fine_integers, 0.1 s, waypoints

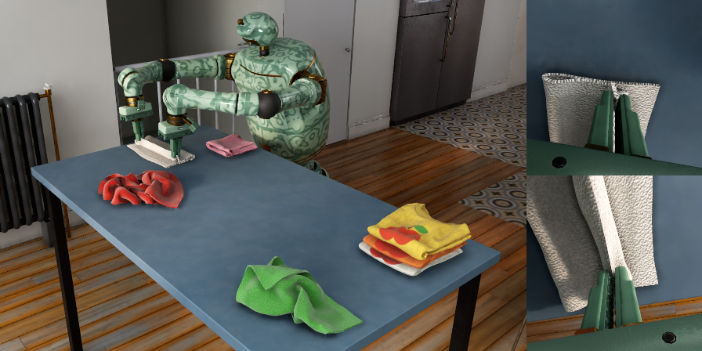R 688 -99 835, -1 13 -99, 100 3 0, 5. L 681 135 837, 0 -14 -99, 100 -4 1, 4. Base. Camera 1630 1733 1553, -59 -70 -40, -77 64 0
68845,-9884,83482,-21151,-21892,-1307,451,68128,13528,83730,21847,21051,-1525,427,0,0,0

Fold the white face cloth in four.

66684,-9925,85230,-21092,-21943,-1246,283,66500,13547,85426,21903,21057,-1402,279,-1,-26,1
